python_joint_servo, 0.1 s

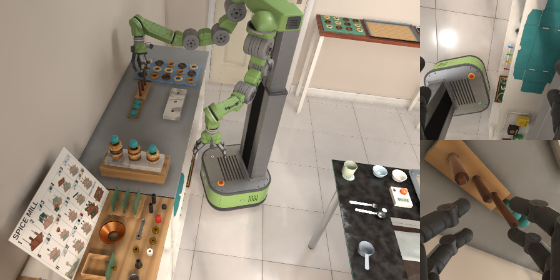R joints 9 24 42 48 143 150 1, 613 -178 155, 2 39 -92, -49 81 33, 38, tips 18 -27 147, 18 27 146, -18 27 146, -18 -27 146. L joints 44 -28 77 60 126 140 -111, 350 457 70, 0 0 -100, 97 -23 0, 126, tips 18 74 147, 18 -74 147, -18 -74 147, -18 74 147. Torso joints 762. Base. Camera 702 1594 1311, -21 -69 -70, -97 23 7
right.servo_j([0.151, 0.423, 0.724, 0.833, 2.503, 2.620, 0.010])
right.gripper.move(0.038)
right.move_thumb(0.018, -0.027, 0.147)
right.move_index(0.018, 0.027, 0.146)
right.move_middle(-0.018, 0.027, 0.146)
right.move_ring(-0.018, -0.027, 0.146)
left.servo_j([0.769, -0.484, 1.346, 1.040, 2.198, 2.447, -1.944])
left.gripper.move(0.126)
left.move_thumb(0.018, 0.074, 0.147)
left.move_index(0.018, -0.074, 0.147)
left.move_middle(-0.018, -0.074, 0.147)
left.move_ring(-0.018, 0.074, 0.147)
torso.move(0.762)
base.move(0.000, 0.000, 0.000)

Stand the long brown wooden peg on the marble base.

right.servo_j([0.099, 0.432, 0.693, 0.880, 2.450, 2.592, 0.210])
right.move_index(0.018, 0.027, 0.147)
right.move_middle(-0.018, 0.027, 0.147)
right.move_ring(-0.018, -0.028, 0.147)
